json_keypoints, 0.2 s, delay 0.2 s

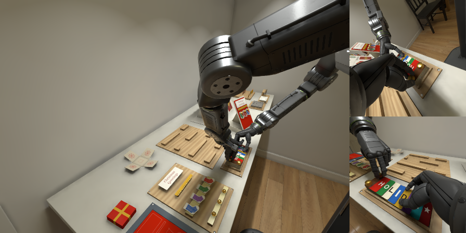R 320 -119 835, -9 64 -76, 99 16 2, 15, tips 14 20 105, 13 58 105, 5 36 62, -8 34 55, -17 33 50. L 339 -7 849, -1 -3 -100, 33 94 -4, 8, tips 13 -27 104, 23 -47 106, 5 -48 105, -8 -35 48, -18 -34 43. Base. Camera 236 597 1296, 49 -76 -42, -84 -55 2
{"right": {"points": [330.3, -195.5, 926.5, 302.9, -121.6, 834.3, 337.0, -116.1, 835.1], "thumb": [14.0, 20.2, 104.7], "index": [13.0, 58.3, 105.3], "middle": [5.4, 36.5, 62.5], "ring": [-8.2, 33.5, 55.4], "little": [-17.5, 32.7, 50.3]}, "left": {"points": [340.3, -2.5, 968.6, 343.3, 6.6, 848.1, 334.1, -19.7, 849.2], "thumb": [13.0, -26.9, 104.0], "index": [22.7, -46.7, 106.1], "middle": [4.5, -48.0, 105.1], "ring": [-8.0, -34.6, 47.6], "little": [-18.0, -34.3, 43.5]}, "base": [0.0, 0.0, 0.000]}

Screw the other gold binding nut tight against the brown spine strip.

{"right": {"points": [329.1, -194.9, 922.0, 300.1, -122.0, 829.1, 338.6, -115.8, 830.2], "thumb": [2.1, 16.1, 103.7], "index": [12.4, 58.8, 104.9], "middle": [4.9, 36.5, 62.6], "ring": [-8.2, 33.5, 55.7], "little": [-17.2, 32.7, 50.5]}, "left": {"points": [337.3, -3.2, 968.9, 331.4, 9.7, 848.3, 345.8, -24.5, 849.6], "thumb": [14.3, -21.3, 103.9], "index": [22.8, -53.0, 106.1], "middle": [4.6, -54.0, 105.1], "ring": [-8.0, -34.6, 48.6], "little": [-18.1, -34.3, 44.4]}, "base": [0.1, 0.0, 0.000]}
